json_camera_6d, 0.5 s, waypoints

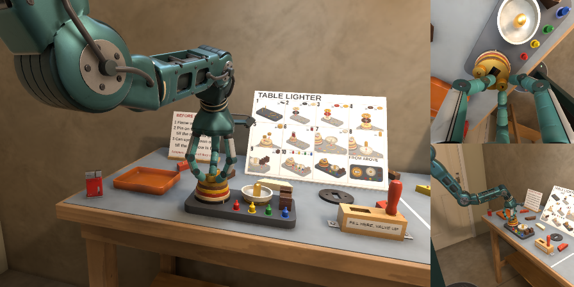R -9 70 608, -5 98 18, -13 17 -98, 28, tips 0 -23 153, 19 11 153, -19 11 152. Base. Camera 300, 4 -97 -24
{"arm": {"position": [-0.009, 0.070, 0.608], "rotation": [0.990, 0.072, -0.121, -0.132, 0.173, -0.976], "gripper": 0.028, "thumb": [0.000, -0.023, 0.153], "index": [0.019, 0.011, 0.153], "middle": [-0.019, 0.011, 0.152]}, "base": [0.000, 0.000, 0.000]}

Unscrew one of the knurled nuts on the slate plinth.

{"arm": {"position": [-0.009, 0.070, 0.608], "rotation": [0.990, 0.072, -0.120, -0.130, 0.172, -0.976], "gripper": 0.017, "thumb": [0.000, -0.016, 0.151], "index": [0.013, 0.007, 0.151], "middle": [-0.013, 0.007, 0.151]}, "base": [0.000, 0.000, 0.000]}
